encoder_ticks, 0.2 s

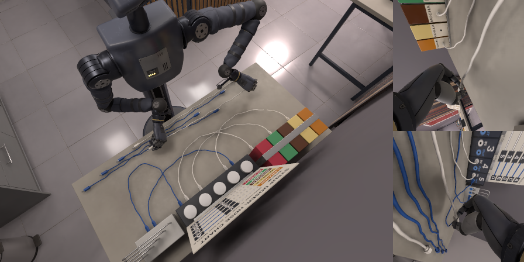R joints -18 14 -49 128 -66 -96 5, 303 -190 922, 11 -82 -57, 98 17 -5, 3, tips 16 35 124, 15 61 125, 7 45 64, -10 42 57, -22 42 51. L joints 15 85 -80 134 -16 -94 67, 271 487 922, -9 81 -58, -100 -7 6, 4, tips 16 -34 124, 16 -60 125, 7 -45 63, -10 -42 56, -22 -42 51. Torso joints 798. Base. Camera 718 -151 1937, -34 18 -92, 52 85 -2
1845,2205,1487,3501,1292,957,2108,3,16,35,124,15,61,125,7,45,64,-10,42,57,-22,42,51,2220,3011,1142,3568,1868,979,2809,4,16,-34,124,16,-60,125,7,-45,63,-10,-42,56,-22,-42,51,798,0,0,2048

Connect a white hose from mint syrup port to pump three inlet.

1846,2241,1449,3512,1258,982,2075,0,16,43,122,17,53,123,7,45,64,-11,42,56,-21,42,52,2248,3036,1170,3562,1870,1068,2751,0,15,-40,122,17,-53,123,7,-45,63,-10,-42,56,-21,-42,51,798,0,0,2048
